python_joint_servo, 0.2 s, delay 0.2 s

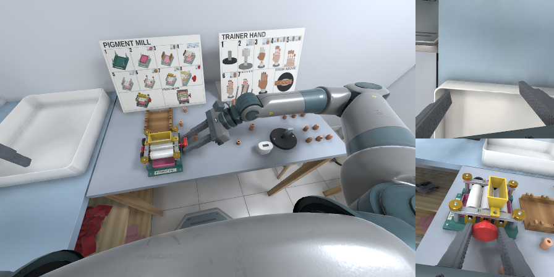R joints 74 48 -89 134 -102 35 -4, 428 11 53, 2 82 -58, 100 -2 0, 46. L joints 109 93 -90 123 -80 106 -136, 373 525 147, 0 -1 -100, -20 98 -1, 128. Torso joints 605. Camera 124 -13 500, 57 -11 -82, -19 -98 0
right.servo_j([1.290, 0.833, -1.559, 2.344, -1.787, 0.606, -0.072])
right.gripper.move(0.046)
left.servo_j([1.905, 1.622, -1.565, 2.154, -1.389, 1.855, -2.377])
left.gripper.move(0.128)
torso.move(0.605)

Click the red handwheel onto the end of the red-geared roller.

right.servo_j([1.282, 0.798, -1.550, 2.339, -1.831, 0.616, -0.021])
right.gripper.move(0.037)
left.servo_j([1.904, 1.623, -1.566, 2.151, -1.390, 1.854, -2.381])
